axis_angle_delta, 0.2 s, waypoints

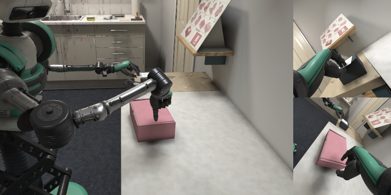R 566 -144 941, 3 8 -100, 21 97 8, 21, tips 15 21 125, 15 72 125, 6 43 75, -10 40 66, -21 39 60. L 535 443 879, 76 1 -65, -65 0 -76, 3, tips 15 -38 124, 24 -56 125, 6 -58 126, -10 -40 64, -21 -39 58. Base. Camera 431 -976 1415, 10 89 -43, 99 -11 1

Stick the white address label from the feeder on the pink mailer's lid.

right position: 0.0 0.0 0.0; thumb: 0.0 0.0 0.0; index: 0.0 0.1 0.1; middle: 0.0 0.0 0.0; ring: 0.0 0.0 0.0; little: 0.1 0.0 0.0
left position: 0.1 0.1 0.7; rotation: -0.17 0.98 0.05 0.4; gripper: 0.0; thumb: 0.1 -0.7 -0.2; index: -0.1 0.3 -0.1; middle: 0.0 0.6 -0.2; ring: 0.0 0.0 -0.2; little: 0.0 0.0 -0.2
base: 0.0 0.0 0.0
